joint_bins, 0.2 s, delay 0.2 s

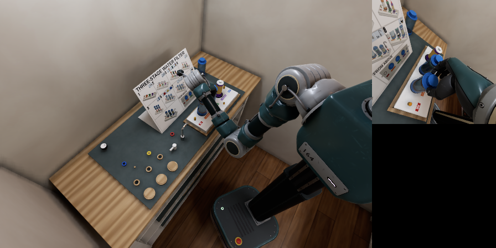R joints 12 4 73 107 -47 -101 65, 119 -564 182, 1 1 -100, -89 -45 -1, 42, tips 15 20 124, 21 78 126, 3 77 126, -12 77 122, -27 79 109. Torso joints 897. Base. Camera 480 54 954, -22 -52 -82, -92 39 0

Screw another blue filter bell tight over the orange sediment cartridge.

96 124 129 142 190 153 74 126 128 128 128 128 128 128 128 128 128 128 128 128 128 128 128 128 128 128 128
